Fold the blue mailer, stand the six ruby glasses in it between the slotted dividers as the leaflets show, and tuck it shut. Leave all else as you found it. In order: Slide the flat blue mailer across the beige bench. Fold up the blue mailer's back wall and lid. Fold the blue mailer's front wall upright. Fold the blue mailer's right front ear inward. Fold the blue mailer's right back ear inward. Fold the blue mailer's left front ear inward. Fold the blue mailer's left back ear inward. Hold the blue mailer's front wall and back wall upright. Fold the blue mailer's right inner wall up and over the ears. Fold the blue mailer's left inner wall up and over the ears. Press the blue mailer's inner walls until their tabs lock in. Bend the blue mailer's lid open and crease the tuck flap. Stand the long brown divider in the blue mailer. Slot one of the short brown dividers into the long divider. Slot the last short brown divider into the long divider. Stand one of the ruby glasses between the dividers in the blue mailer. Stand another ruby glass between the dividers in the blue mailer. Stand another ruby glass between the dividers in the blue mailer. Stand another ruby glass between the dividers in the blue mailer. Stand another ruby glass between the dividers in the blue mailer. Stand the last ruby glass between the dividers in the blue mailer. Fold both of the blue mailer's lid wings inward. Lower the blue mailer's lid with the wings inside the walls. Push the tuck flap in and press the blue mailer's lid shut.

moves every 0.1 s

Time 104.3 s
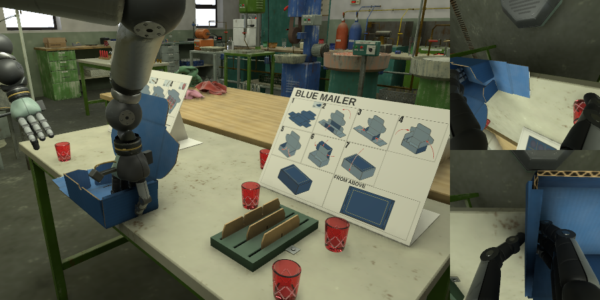C520 R448602443502600503425500566005t500493644i523518649m500516648r477514648e476490385 L366582502535590475449541576126t500602625i523398629m500399629r477397629e273484516

Lt500490510i500506505m500505505r500505505
Li500510508m500509507r500511508
L500499499t500484513i500512509m500512509r500512509
Lt500487509i500513508m500513508r500512508
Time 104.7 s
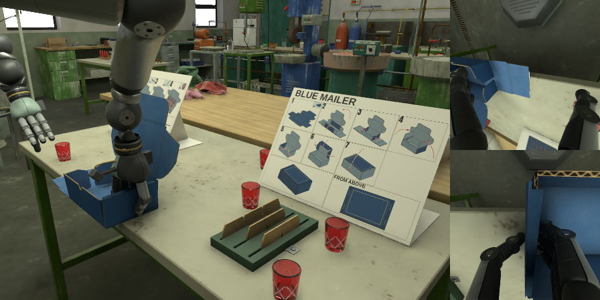C520 R448602443502600503425500566005t500493644i523518649m500516648r477514648e476490385 L366582502535590475449541576126t500591635i523408637m500408636r477408636e273484516

Lt500480512i500513507m500512507r500512507
Lt500480511i500511506m500511506r500512507
Lt500479510i500508505m500509505r500511506
Lt500479508i500507504m500507504r500508504
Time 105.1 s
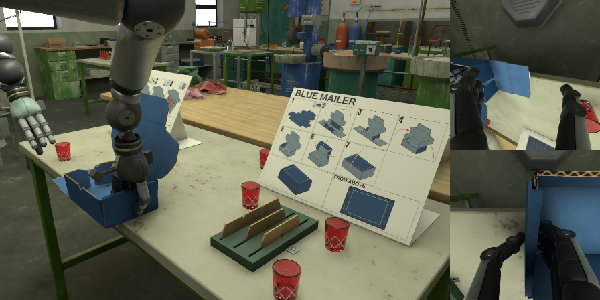C520 R448602443502600503425500566005t500493644i523518649m500516648r477514648e476490385 L366582502535590475449541576126t500571647i523420644m500420644r477421644e273484516

Lt500478507m500505503
Lt500478506r500502501
Lt500478505
Lt500477503
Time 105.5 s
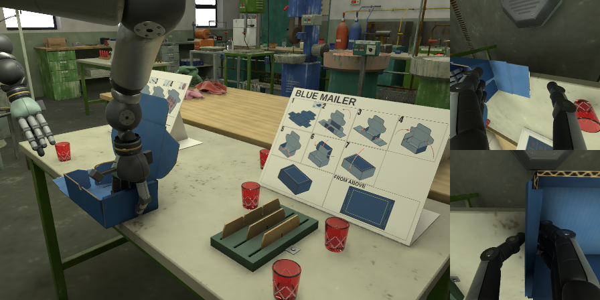C520 R448602443502600503425500566005t500493644i523518649m500516648r477514648e476490385 L366582502535590475449541576106t500548654i523424645m500424646r477424645e273484516

Rt500496501i500509500m500508500r500508500 Lt500478501
Rt500494502i500513502m500511502r500510502 Lt500483500
Rt500492502i500514502m500514503r500514503 Lt500488499
Rt500496501i500514501m500514502r500514502 Lt500490499
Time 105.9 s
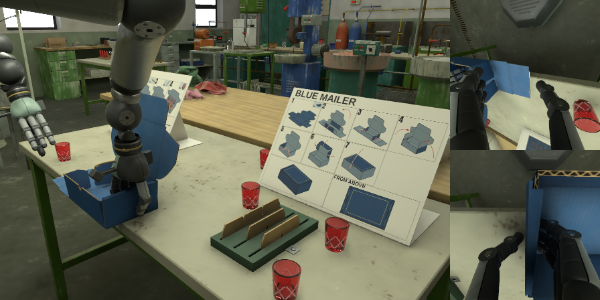C520 R448602442502600503425500566022t500488646i523530650m500527650r477525650e476490385 L366582502535590475449541576087t500529654i523424645m500424646r477424646e273484516

Rt500501500i500514501m500514502r500514502 Lt500492499
Rt500503499i500514500m500514501r500514501 Lt500493498
Ri500514499m500514500r500514500 Lt500494498
Ri500514499m500514499r500514500 Lt500495498
